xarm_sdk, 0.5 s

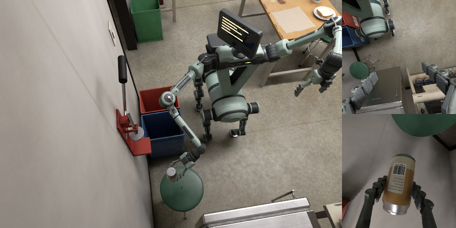R 661 -527 739, 34 -79 -51, 92 39 1, 63. L 467 215 1115, 0 0 -100, 0 100 0, 116. Camera 1014 -516 2095, -49 3 -87, 15 99 -5
right.set_servo_cartesian([661.1, -526.6, 738.6, 178.8, 59.4, 111.7])
right.set_gripper_position(459)
left.set_servo_cartesian([467.0, 215.0, 1115.1, -180.0, -0.1, 180.0])
left.set_gripper_position(850)

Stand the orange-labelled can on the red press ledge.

right.set_servo_cartesian([619.7, -537.7, 856.4, 179.4, 60.5, 110.6])
right.set_gripper_position(417)
left.set_servo_cartesian([466.9, 214.9, 1115.2, -180.0, 0.0, 180.0])
